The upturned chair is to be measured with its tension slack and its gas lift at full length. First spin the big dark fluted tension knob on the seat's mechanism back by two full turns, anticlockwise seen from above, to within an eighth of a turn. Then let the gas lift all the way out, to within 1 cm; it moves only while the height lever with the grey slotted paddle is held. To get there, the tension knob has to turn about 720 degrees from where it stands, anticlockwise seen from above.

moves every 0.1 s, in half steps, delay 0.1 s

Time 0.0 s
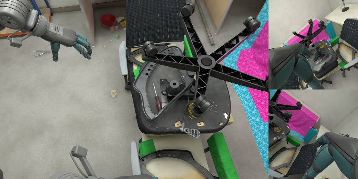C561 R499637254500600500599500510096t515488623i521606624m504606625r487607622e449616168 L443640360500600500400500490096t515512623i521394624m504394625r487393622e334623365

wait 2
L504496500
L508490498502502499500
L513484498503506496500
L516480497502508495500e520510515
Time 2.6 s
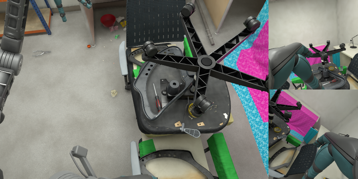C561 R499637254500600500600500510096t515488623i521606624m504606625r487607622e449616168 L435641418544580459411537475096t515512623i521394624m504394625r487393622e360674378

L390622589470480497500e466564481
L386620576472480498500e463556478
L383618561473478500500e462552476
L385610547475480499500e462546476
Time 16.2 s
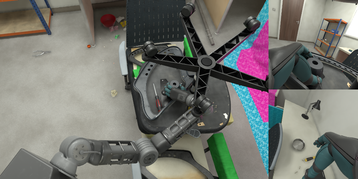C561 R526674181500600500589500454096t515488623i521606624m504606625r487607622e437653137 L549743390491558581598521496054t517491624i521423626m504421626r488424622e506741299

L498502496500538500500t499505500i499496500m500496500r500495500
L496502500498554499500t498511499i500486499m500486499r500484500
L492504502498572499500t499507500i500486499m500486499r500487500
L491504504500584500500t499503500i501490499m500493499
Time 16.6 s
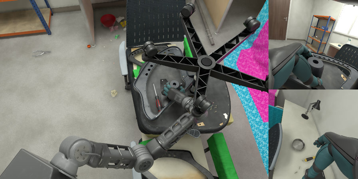C561 R526673181500600500589500454096t515488623i521606624m504606625r487607622e437653137 L550743390515559580592520468072t516498624i521412626m504411626r487412622e496753290

L489504503500590500500t498500500i500499500m500501500
L491504504501590498500t497502499i500503500
L493500503501584498500t496504499
L497500505503576499500
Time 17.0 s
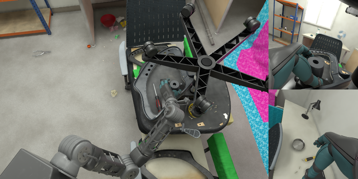C561 R526673181499600500589500454096t515488623i521606624m504606625r487607622e437653137 L549744390558559557557520421071t517494625i521408625m504408625r488408622e478766285

L497500505503572499500t497506499
L498502508501570498500
L498500508501570498500t498506500
L499498509498572499500t500504500
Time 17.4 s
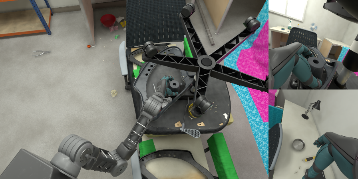C561 R526673181500600500589500454096t515488623i521606624m504606625r487607622e437653137 L549744390578558523513521403075t514498624i521409625m504409625r487408622e463772300

L499498509498574499500t501499500e408494627
L499498509498574499500t502497500
L501500510498574499500
L502500508498576499500
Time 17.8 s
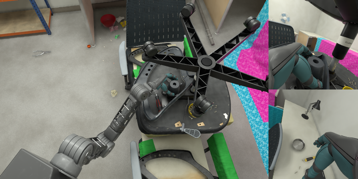C561 R526674181500600500589500454096t515488623i521606624m504606625r487607622e437653137 L549743390579559483464521409075t515498624i521409625m504409625r488408622e447769324

L507500509498582499500
L507498509499588497500
L508496510499586497500
L508494507499582497500
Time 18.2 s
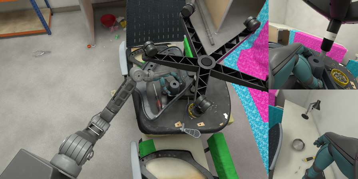C561 R526674181500600500589500454096t515488623i521606624m504606625r487607622e437653137 L549744390557559442421520443074t515498624i521409625m504409625r488408622e449755345

L508496502501576498500
L508498502501568498500
L506500501500554500500
L504500500500540500500
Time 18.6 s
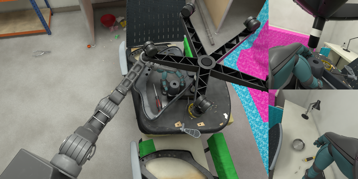C561 R526674181500600500589500454096t515488623i521606624m504606625r487607622e437653137 L550743390522558422403521489074t515498624i521409625m504409625r488408622e464735358

L502502501500524500500
L499502502500510500500
hold
hold
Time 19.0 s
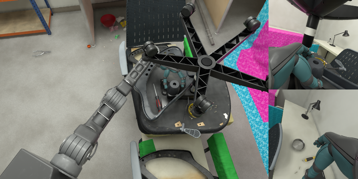C561 R526673181500600500589500454096t515488623i521606624m504606625r487607622e437653137 L549743390510558419402521504074t515498624i521409625m504409625r488408622e470727360

hold
hold
Lt500497500i500503500m500501500r500501500
L500500500t500486500i500514500m500512500r500512500
hold
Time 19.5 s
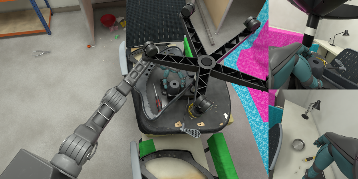C561 R526673181500600500589500454096t515488623i521606624m504606625r487607622e437653137 L549743390510558419402521503071t515496624i521411625m504409625r488409622e470727360

Lt500487500i500513500m500512500r500512500
Lt500499500i500501500m500501500
Lt501481498i500510499m500504499
Lt502463493i500519497m500509498
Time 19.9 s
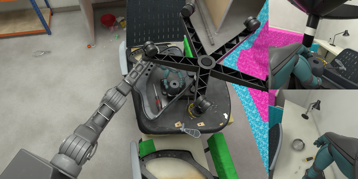C561 R526673181500600500589500454096t515488623i521606624m504606625r487607622e437653137 L549743390510558419402521503059t515492624i521419625m504418626r488422622e470727360

Lt504452487i499525495m500513497r500507499
Lt503454487
L503500499500494500500t503453485i499528493m500516496
L500500500500482500500r501507499
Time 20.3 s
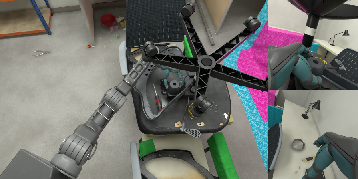C561 R526674181500600500589500454096t515488623i521606624m504606625r487607622e437653137 L549743390510558419402521503055t516489624i520420625m504419625r487423622e469728360

L498502499500464500500i500527494r501507499
L496502500500450500500t502453485
L494502499499436502500
L494502499497426501500
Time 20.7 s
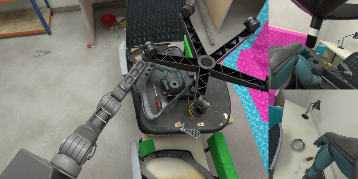C561 R526674181500600500589500454096t515488623i521606624m504606625r487607622e437653137 L549743390529559425404520479054t516489624i521421625m504419625r488423622e457745353

L493502496498418499500
L494504494500412500500e433588409
L494502494500410500500e449576405
L494502494500416500500e455554422
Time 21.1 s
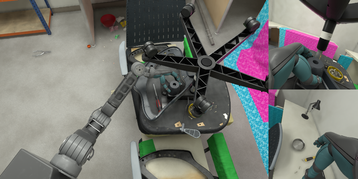C561 R526674181499600500589500454096t515488623i521606624m504606625r487607622e437653137 L549744390564559451430520431054t516489624i522422625m504419625r488423622e444762336

L497502493501424498500e467536438
L499502495501428498500e495532439
L499500495500428500500
L501500494500428500500e570534406
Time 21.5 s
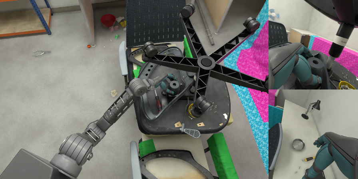C561 R526674181500600500589500454096t515488623i521606624m504606625r487607622e437653137 L549744389580559485468521408054t516489624i522422625m504419625r488423622e440767327

L501500494500426500500e566520425
L501502494502426501500e566508439
L501502494501422503500e583500438
L503502495501418503500
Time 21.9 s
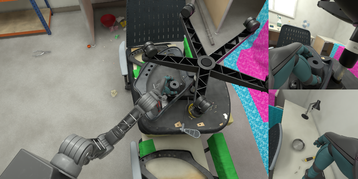C561 R526674181500600500589500454096t515488623i521606624m504606625r487607622e437653137 L549743389576558529521520404053t515489624i522422625m504419625r488423622e457772309

L506502494501414503500
L506502494501410503500e615460466
L508500495501408503500e618444489
L509500496501406503500e620426506
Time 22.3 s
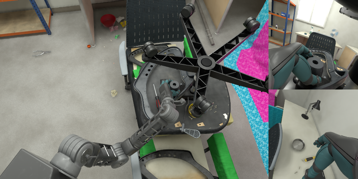C561 R526674181500600500589500454096t515488623i521606624m504606625r487607622e437653137 L549744389547558566571520432053t515489624i522422625m504419625r488422622e479765301

L509498496501412503500e616414513
L508498498501422503500e606406505
L505498499501438503500e593408497
L505500499501454503500e571416498
